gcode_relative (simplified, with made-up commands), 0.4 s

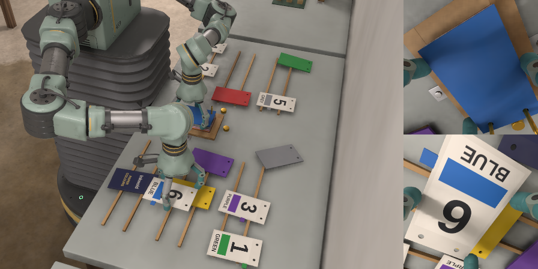R 446 -457 65, 1 0 -100, 4 100 0, 97, tips 0 -63 146, 45 26 147, -47 28 146. L 384 -149 40, 0 0 -100, -1 100 0, 95, tips 0 62 146, 45 -27 147, -44 -27 147. Base. Camera 717 -1149 968, -21 69 -69, 95 30 2

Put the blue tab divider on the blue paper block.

T1 G91 G1 X-3.5 Y24.3 Z13.6 A-0.1 B-0.1 C0.6 S94.8
T2 G91 G1 X-0.5 Y0.3 Z-0.3 A0.0 B0.0 C0.0 S91.9
